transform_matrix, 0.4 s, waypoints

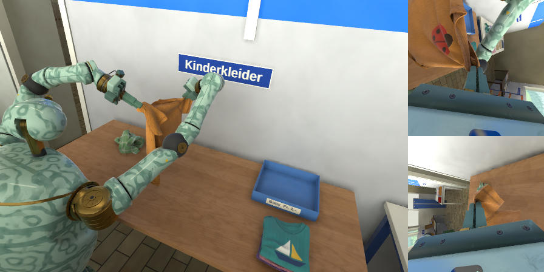R 679 -210 1271, 34 77 -54, 32 -64 -70, 2. L 411 -157 1306, 23 -84 -50, -35 -55 76, 3. Base. Camera -220 -704 1665, 79 34 -51, 43 -90 6
right matrix: 0.883 0.321 0.343 0.679 -0.067 -0.636 0.769 -0.210 0.465 -0.702 -0.540 1.271; gripper: 0.002
left matrix: 0.907 -0.351 0.234 0.411 0.002 -0.550 -0.835 -0.157 0.422 0.758 -0.497 1.306; gripper: 0.003
base: 0.000 0.000 0.000

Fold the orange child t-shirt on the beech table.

right matrix: 0.883 0.326 0.337 0.680 -0.058 -0.639 0.767 -0.256 0.465 -0.697 -0.545 1.263; gripper: 0.000
left matrix: 0.905 -0.349 0.242 0.411 0.013 -0.547 -0.837 -0.203 0.424 0.761 -0.491 1.298; gripper: 0.000
